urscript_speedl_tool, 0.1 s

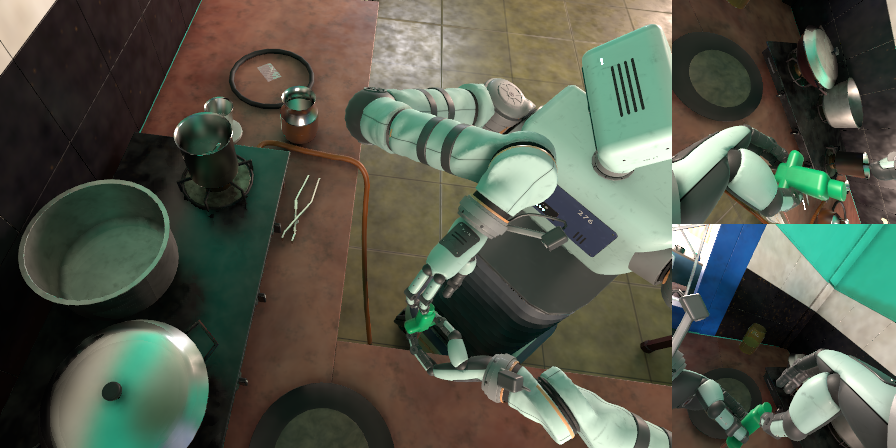R 162 574 229, -5 96 -28, -84 -19 -51, 35, tips 13 17 104, 18 63 105, 3 65 105. L 160 656 221, -46 -3 89, 58 -77 28, 24, tips 9 -21 103, 18 -56 106, 5 -60 106. Camera 934, 4 86 51, 100 -4 0

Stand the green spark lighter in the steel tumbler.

speedl(in_tool([-0.007, 0.016, 0.019, 0.38, -0.23, 0.57]), a=5) # right
rq_move(128) # right
set_thumb([0.000, 0.000, 0.000]) # right
set_index([0.000, 0.000, 0.000]) # right
set_middle([0.000, 0.000, 0.000]) # right
speedl(in_tool([0.000, 0.000, 0.000, 0.00, 0.00, 0.00]), a=5) # left
rq_move(224) # left
set_thumb([0.000, 0.000, 0.000]) # left
set_index([0.000, 0.000, 0.000]) # left
set_middle([0.000, 0.000, 0.000]) # left
